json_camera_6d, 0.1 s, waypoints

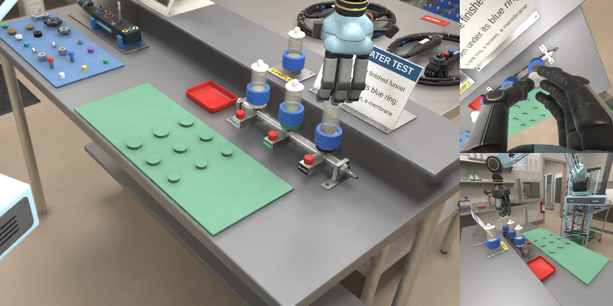R 221 -130 1123, -4 80 60, 2 60 -80, 10, tips 0 -16 176, 30 9 177, 0 17 179, -30 9 177. Camera 1626, 4 -80 -60
{"arm": {"position": [0.221, -0.130, 1.123], "rotation": [0.999, 0.021, 0.037, 0.017, 0.604, -0.797], "gripper": 0.010, "thumb": [0.000, -0.016, 0.176], "index": [0.030, 0.009, 0.177], "middle": [0.000, 0.017, 0.179], "ring": [-0.030, 0.009, 0.177]}}

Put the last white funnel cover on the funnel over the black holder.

{"arm": {"position": [0.221, -0.128, 1.125], "rotation": [0.999, 0.024, 0.034, 0.012, 0.606, -0.795], "gripper": 0.000, "thumb": [0.000, -0.012, 0.175], "index": [0.030, 0.008, 0.178], "middle": [0.000, 0.010, 0.176], "ring": [-0.030, 0.008, 0.178]}}
